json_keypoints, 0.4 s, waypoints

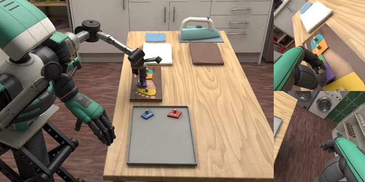R 458 -185 285, 0 0 -100, 100 0 0, 96, tips 15 -12 123, 21 106 124, 4 106 125, -13 107 122, -28 104 102. L 334 496 54, 0 1 -100, 30 -95 -1, 6, tips 16 -35 124, 24 -57 126, 6 -55 124, -10 -43 56, -22 -42 51. Base. Camera 871 -806 899, -34 77 -54, 92 38 -3
{"right": {"points": [458.3, -185.0, 405.2, 400.2, -185.0, 285.3, 516.2, -185.0, 285.1], "thumb": [15.0, -12.0, 123.1], "index": [21.1, 105.6, 124.2], "middle": [4.0, 106.3, 125.3], "ring": [-12.5, 106.7, 121.6], "little": [-28.1, 104.4, 102.2]}, "left": {"points": [334.5, 494.9, 174.5, 338.2, 483.9, 54.4, 330.5, 508.3, 54.6], "thumb": [15.6, -35.1, 124.3], "index": [24.3, -56.6, 125.6], "middle": [6.1, -54.7, 123.6], "ring": [-9.9, -42.8, 56.0], "little": [-22.1, -42.0, 50.8]}, "base": [0.0, 0.0, 0.000]}

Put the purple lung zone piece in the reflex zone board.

{"right": {"points": [458.2, -185.0, 405.3, 400.1, -185.0, 285.3, 516.1, -185.0, 285.2]}, "left": {"points": [333.0, 494.1, 170.8, 334.7, 484.7, 50.8, 330.1, 504.1, 50.9], "thumb": [17.9, -43.2, 122.1], "index": [22.5, -49.2, 122.9], "middle": [6.1, -54.0, 123.3], "ring": [-10.0, -42.2, 56.1], "little": [-21.6, -41.6, 51.2]}, "base": [0.0, 0.1, 0.000]}
